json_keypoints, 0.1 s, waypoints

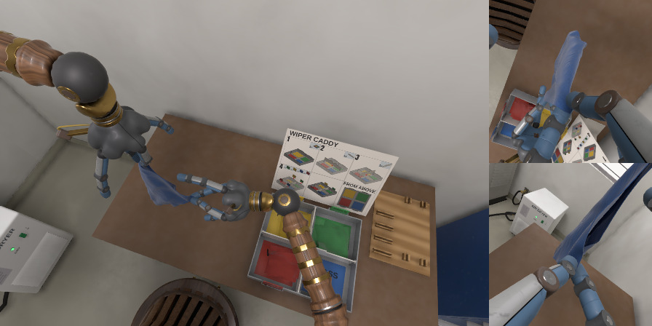R 485 -26 313, -19 95 -25, 97 14 -19, 0, tips 0 -2 180, 116 0 177, -1 11 183, -115 0 177. L 491 108 491, 0 1 -100, 29 96 1, 0, tips 0 6 178, 115 0 177, 0 -9 180, -116 0 177. Base. Camera 257 -259 1090, 45 15 -88, 31 -95 0
{"right": {"points": [507.8, -140.5, 342.7, 475.7, -27.8, 314.7, 495.2, -25.0, 310.9], "thumb": [0.0, -1.8, 179.9], "index": [115.6, 0.0, 176.9], "middle": [-1.4, 11.4, 183.3], "ring": [-115.1, 0.0, 176.8]}, "left": {"points": [490.6, 106.8, 611.4, 493.7, 117.2, 491.5, 488.0, 98.1, 491.4], "thumb": [0.0, 5.6, 177.6], "index": [115.4, -0.1, 177.0], "middle": [-0.3, -8.9, 179.5], "ring": [-115.6, -0.1, 176.9]}, "base": [0.0, 0.0, 0.000]}

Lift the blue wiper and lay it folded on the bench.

{"right": {"points": [505.5, -144.4, 349.1, 474.3, -33.7, 313.3, 494.0, -31.3, 309.3], "thumb": [0.0, 30.2, 157.0], "index": [115.9, 0.0, 177.3], "middle": [0.0, -39.4, 141.3]}, "left": {"points": [488.4, 109.8, 604.1, 489.9, 120.1, 484.1, 486.8, 100.2, 484.1], "thumb": [0.0, -22.0, 156.5], "index": [115.3, 0.0, 177.5], "middle": [0.0, 33.4, 143.4], "ring": [-115.6, 0.0, 176.9]}, "base": [0.1, 0.6, 0.000]}
